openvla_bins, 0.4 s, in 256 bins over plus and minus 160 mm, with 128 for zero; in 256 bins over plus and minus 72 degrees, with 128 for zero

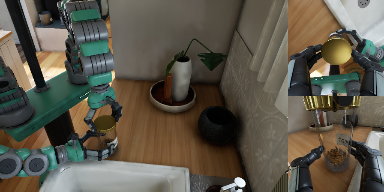R -143 169 808, 86 -18 48, 50 54 -68, 62, tips 0 -39 145, 12 40 147, -12 40 147. L -137 91 752, -1 78 62, -74 41 -53, 69, tips 0 46 145, 12 -40 147, -12 -41 147. Camera 1600, 1 -79 -62

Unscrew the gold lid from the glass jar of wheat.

128 128 128 128 128 128 95 128 128 128 128 128 128 128 128 128 129 114 117 128 128 128 111 128 128 128 128 128 128 128 128 128
